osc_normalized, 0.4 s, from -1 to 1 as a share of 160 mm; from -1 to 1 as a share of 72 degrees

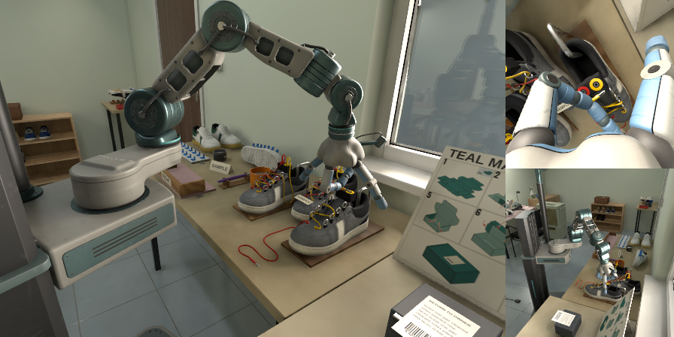R 467 -372 131, 15 -2 -99, -97 19 -15, 0, tips 0 -7 128, 115 0 145, 0 8 128, -115 0 145. Base. Camera -229 -583 456, 77 54 -35, 58 -82 0

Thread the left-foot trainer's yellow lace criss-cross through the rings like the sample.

[-0.107, 0.076, -0.104, -0.061, -0.338, 0.053, 1.00, 0.000, 0.007, -0.005, -0.040, 0.000, 0.024, 0.000, -0.007, -0.001, 0.040, 0.000, 0.024, 0.000, 0.000, 0.000]
